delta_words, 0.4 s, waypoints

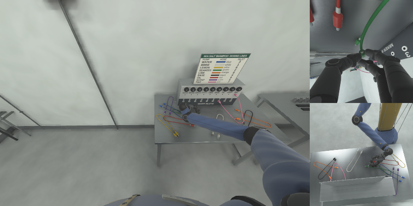R 443 806 705, 74 61 26, -13 -25 96, 0, tips 0 -11 175, 15 18 178, -15 0 174. Base. Camera 1748, 0 68 73, 100 0 0

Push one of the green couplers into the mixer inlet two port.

R left 54 up 3 near 63 ccw 16t500521490i500475489m500490495 B500500500
